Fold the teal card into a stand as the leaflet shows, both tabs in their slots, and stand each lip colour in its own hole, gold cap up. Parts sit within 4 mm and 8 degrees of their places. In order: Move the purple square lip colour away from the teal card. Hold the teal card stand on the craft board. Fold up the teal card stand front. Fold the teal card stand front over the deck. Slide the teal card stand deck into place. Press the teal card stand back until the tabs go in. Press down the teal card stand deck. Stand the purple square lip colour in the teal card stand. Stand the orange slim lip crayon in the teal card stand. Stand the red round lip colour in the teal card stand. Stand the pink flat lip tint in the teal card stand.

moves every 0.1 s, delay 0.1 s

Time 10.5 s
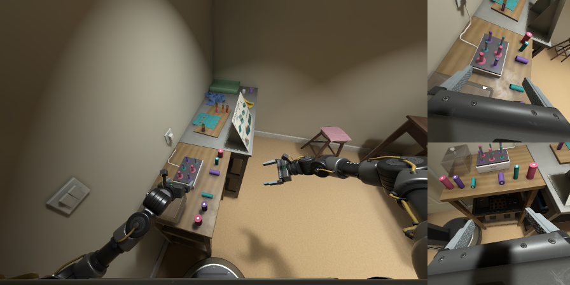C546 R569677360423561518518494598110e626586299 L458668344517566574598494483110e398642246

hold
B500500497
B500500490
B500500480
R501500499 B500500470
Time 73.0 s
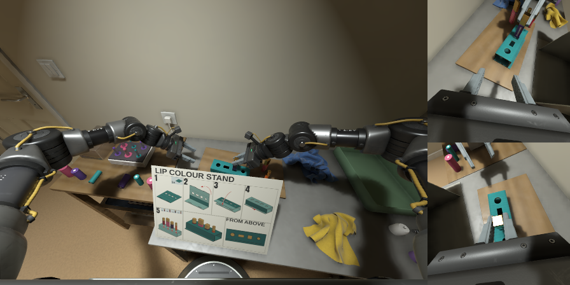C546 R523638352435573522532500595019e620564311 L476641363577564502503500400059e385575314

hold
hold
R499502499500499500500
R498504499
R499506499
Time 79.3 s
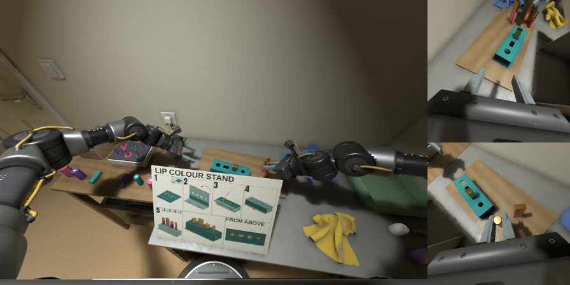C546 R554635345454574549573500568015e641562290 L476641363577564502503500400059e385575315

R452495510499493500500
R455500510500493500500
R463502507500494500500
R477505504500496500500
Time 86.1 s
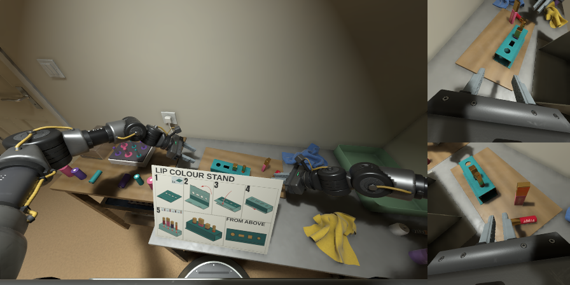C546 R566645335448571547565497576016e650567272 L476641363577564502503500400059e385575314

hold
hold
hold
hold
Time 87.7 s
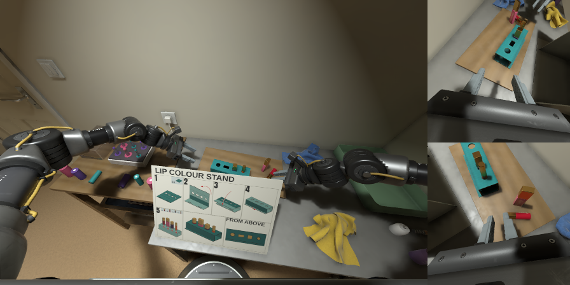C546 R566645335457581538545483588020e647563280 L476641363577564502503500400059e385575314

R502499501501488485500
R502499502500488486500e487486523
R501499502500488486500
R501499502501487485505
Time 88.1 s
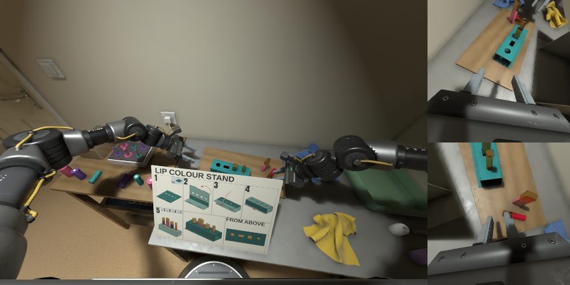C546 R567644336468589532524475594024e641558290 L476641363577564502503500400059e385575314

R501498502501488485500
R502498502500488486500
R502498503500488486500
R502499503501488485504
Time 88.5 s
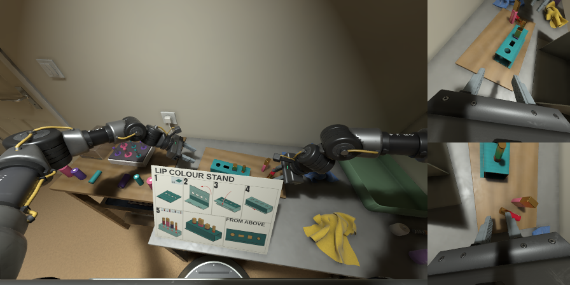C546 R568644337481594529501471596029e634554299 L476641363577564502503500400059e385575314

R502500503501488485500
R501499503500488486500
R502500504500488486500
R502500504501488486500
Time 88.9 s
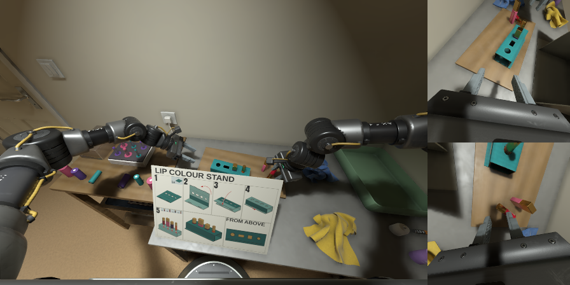C546 R568644339496596527478472594033e624550308 L476641363577564502503500400059e385575314

R501501504501488485500e471490521
R501501504501488485503
R501502505500488485500
R502502506500488486500
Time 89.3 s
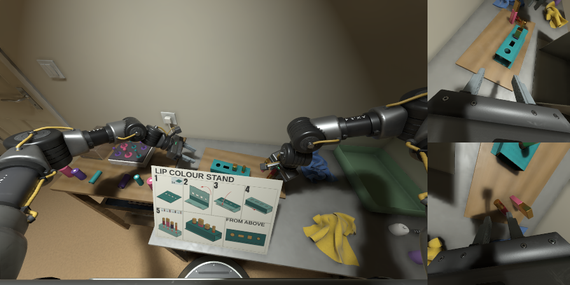C546 R569645340512595529457479587034e613547316 L476642363577564502503500400059e385575314

R501502506501487486500
R501503506501488486500
R501504506501488485500e465494515
R501504507501488486500e462492514
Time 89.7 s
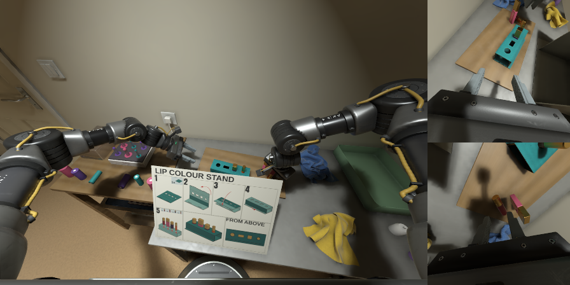C546 R569646343525591533438489578036e600546322 L476642363577564502503500400059e385575314

R500503507501489487500e465496512
R500503505500491489500e472502509
R501503503500493492500
R501502502500496495500
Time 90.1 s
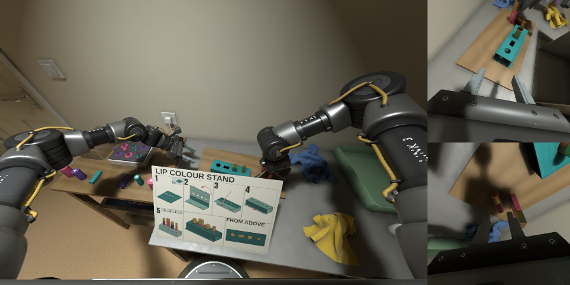C546 R570647345534586538427499569036e590546326 L477642363577564502503500400059e385575314

hold
hold
hold
R500504500
R500510500
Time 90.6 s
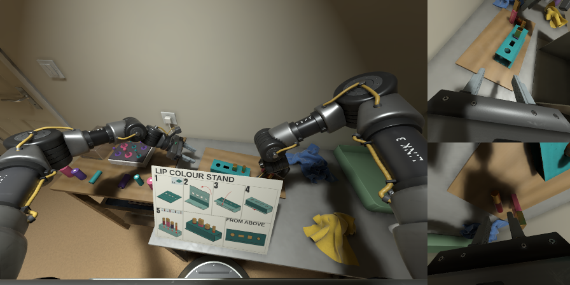C546 R570648346536585538426501567036e587547326 L476642363577564502503500400059e385575314

R500519500501500500500
R500525500
R500526500
R500523500
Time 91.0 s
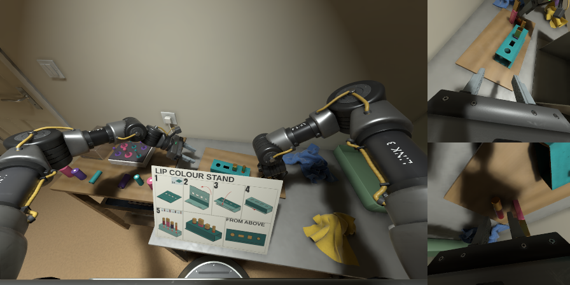C546 R570656346536585539426500567036e586555327 L476642363577564502503500400059e385575314

R500517500
R500512500
hold
R500502500
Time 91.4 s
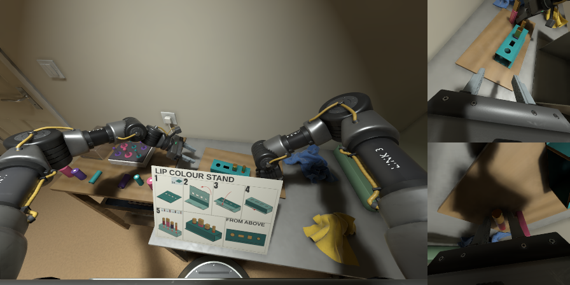C546 R570663346536585539426500567036e586560327 L476642363577564502503500400059e385575314

hold
R500500499500500500478
hold
hold
hold
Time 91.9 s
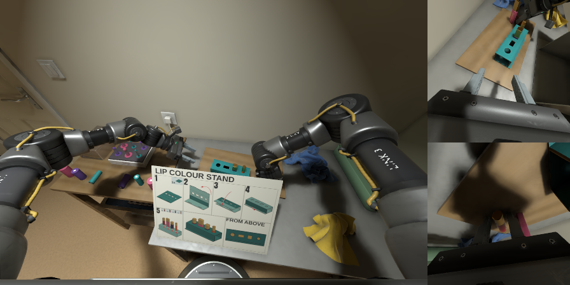C546 R570663346536585539426500567028e586560327 L476642363577564502503500400059e385575314

hold
hold
R500500500500500500494
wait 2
R500494500
R500487500500500501500
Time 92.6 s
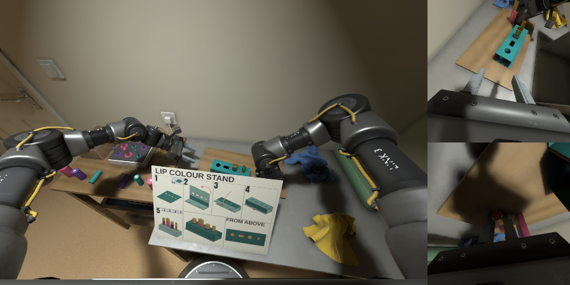C546 R570662346536585539426500567020e586559327 L476642363577564502503500400059e385575314

R500475500499501502500
R499465499497501503500
R498455499496501504500
R495450500495501506500e518456490
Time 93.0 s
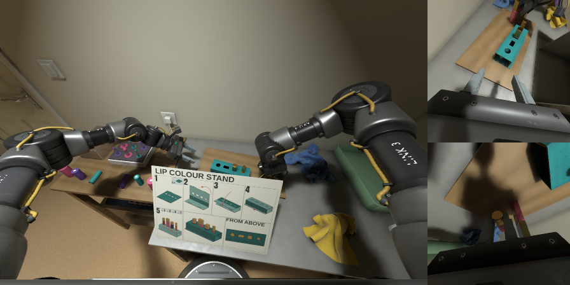C546 R569648346532588536427499568020e591547325 L476642363577564502503500400059e385575314

R488455501492502509500e521458487
R480462502490503513500
R474473504488504515500
R472483505488503515500
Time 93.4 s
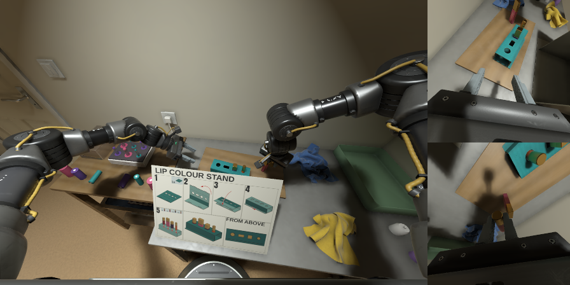C546 R562632347518596523430496571020e599533320 L476641363577564502503500400059e385575315

R470492506488503515500
R469496506489503515500
R469499505489503515500
R469499505488503515500
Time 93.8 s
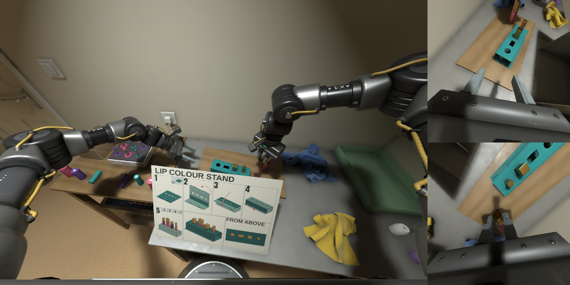C546 R549630349498600506434494575020e600535320 L476641363577564502503500400059e385575314

R469499505488503515500
R468499505489503515500
R469499506489504515500
R469499506489503515500
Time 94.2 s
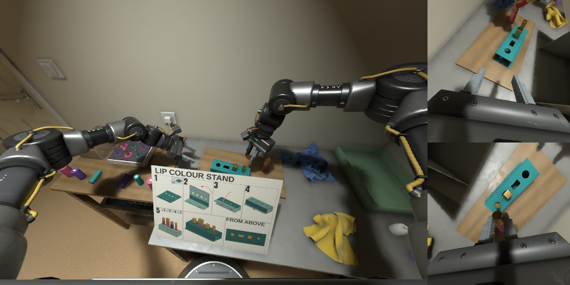C546 R536629351476597490439493579020e598541322 L476641363577564502503500400059e385575314

R469499505489503515500
R469498506489503515500
R470497506489504515500
R469497506488504515500
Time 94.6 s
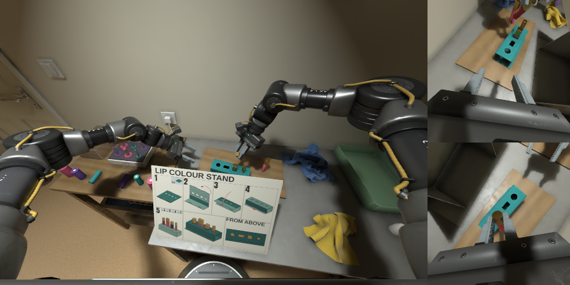C546 R523628354455586476445494583020e594549325 L476641363577564502503500400059e385575314

R469498506489503515500
R470499506489503515500
R472503505489503515500
R475508505489503514500
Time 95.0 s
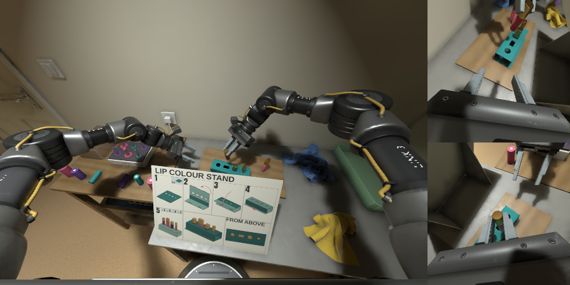C546 R510628357437569465449497586020e587559327 L476641363577564502503500400059e385575314

R483516503490503512500
R489521502492503510500
R495520500495502507500
R499515500498501504500
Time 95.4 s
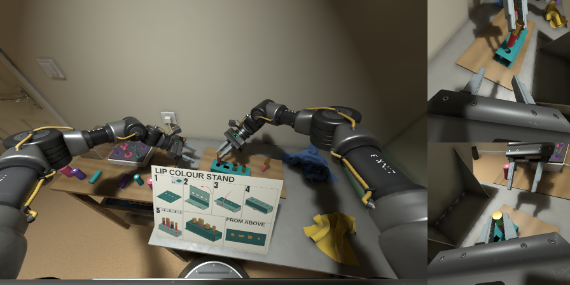C546 R505636357426555460453500588020e581570327 L476642363577564502503500400059e385575314

R500508500499501502500
hold
hold
hold
R500502500
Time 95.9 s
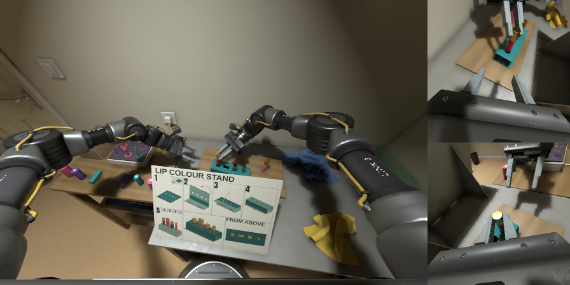C546 R505638358425553460453500588020e581572327 L476641363577564502503500400059e385575314

R499504500
R499506500
R500507500
R500511500
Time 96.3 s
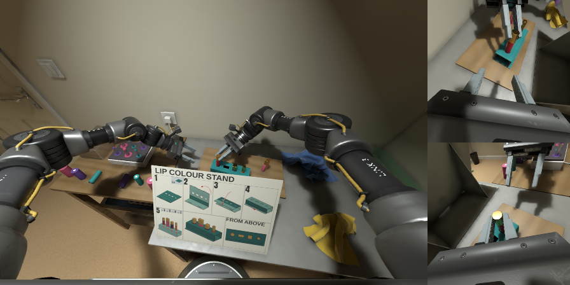C546 R504640358425553460453500588020e579573327 L476642363577564502503500400059e385575314

R500516500
R500519499
R500518499
R500514500
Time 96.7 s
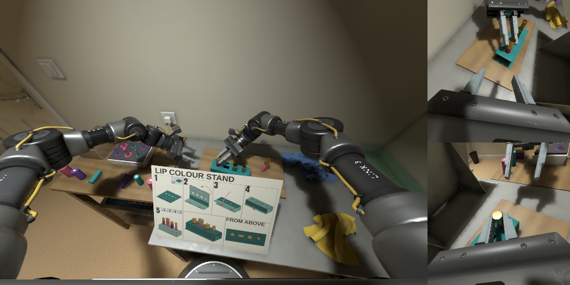C546 R504646357425553460453500588020e577576326 L476642363577564502503500400059e385575314

R500509500
R500505500
hold
hold
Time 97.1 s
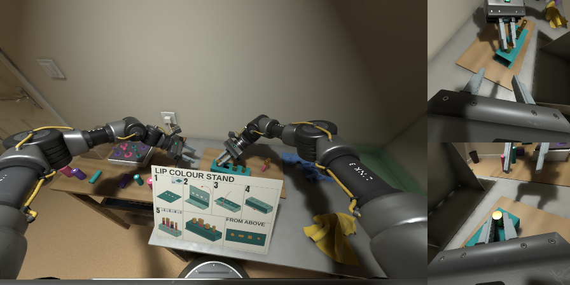C546 R504650358425553460453500588020e574579326 L476641363577564502503500400059e385575315

hold
R500501500500500499510
R500501500500500499509
hold
hold
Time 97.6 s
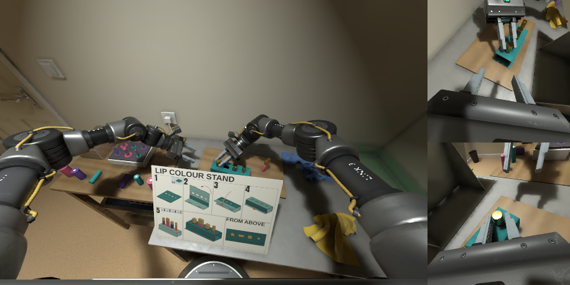C546 R504650358425553460453501588029e574579326 L476642363577564502503500400059e385575314

R501497500
R501492500
R502484501
R505475502
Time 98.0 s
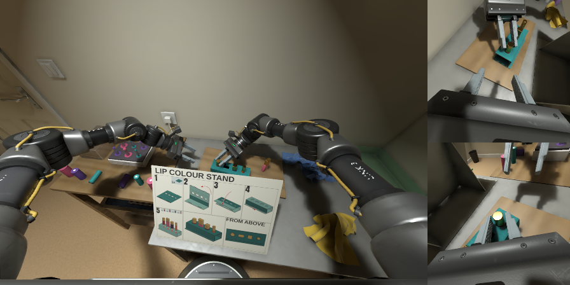C546 R504648358425553460453500588029e575578326 L476641363577564502503500400059e385575314

R513469504501499500500
R523469505501499499500
R535477504502498497500
R545489501503496496500
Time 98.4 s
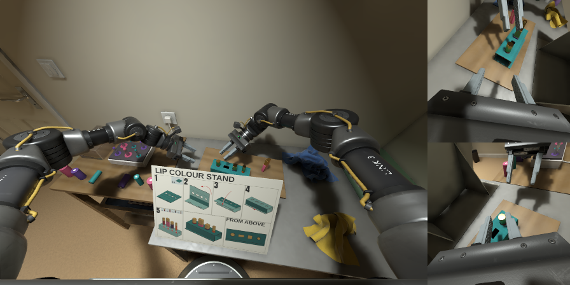C546 R514635360427556460452500588029e585567327 L476641363577564502503500400059e385575314

R550499499503495495500
R552502498503496495500
R551502499503496495500
R551502499503495494500
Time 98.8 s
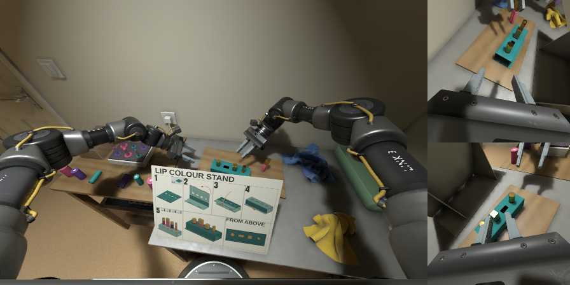C546 R535635359434563459447499585029e593559325 L476641363577564502503500400059e385575314

R551502499503495494500
R551502499504496494500
R548502499503496495500
R541501499503496495500
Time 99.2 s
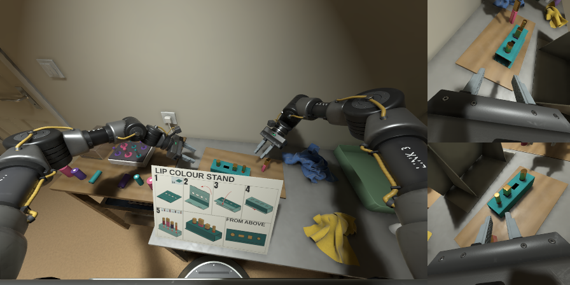C546 R554636359440569459443499582029e597554324 L476642363577564502503500400059e385575314

R532501499502497496500
R521501499501498497500
R511501500
R504500500
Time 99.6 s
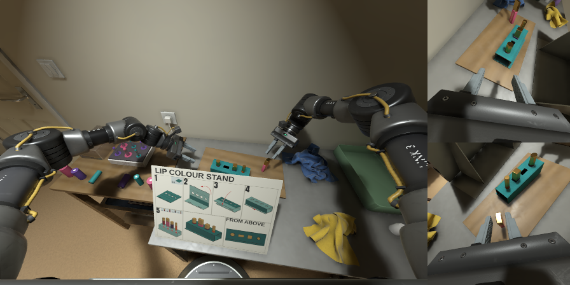C546 R566636358445573458439500580029e599551323 L476641363577564502503500400059e385575314

hold
hold
R498505498
R496511497
R494519495
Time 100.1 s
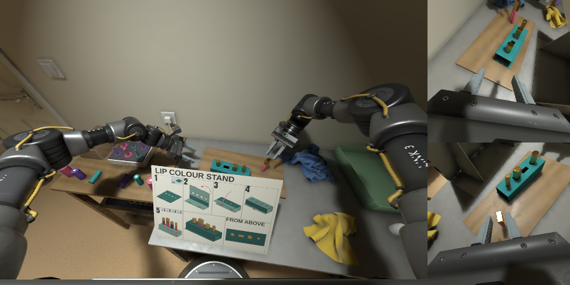C546 R566639358446573458439500580029e599552323 L476641363577564502503500400059e385575315

R492524494
R493521494
R495514496501500500500
R497507498
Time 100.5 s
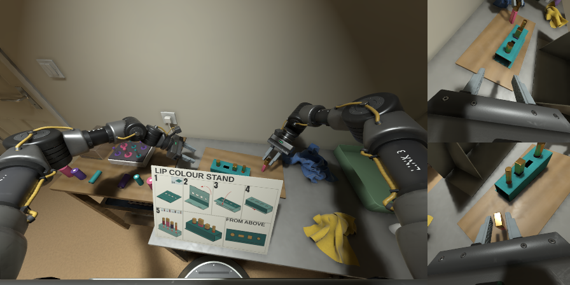C546 R563647356446573458439500579029e599558323 L476642363577564502503500400059e385575314

hold
hold
R500500500500500500481
hold
hold
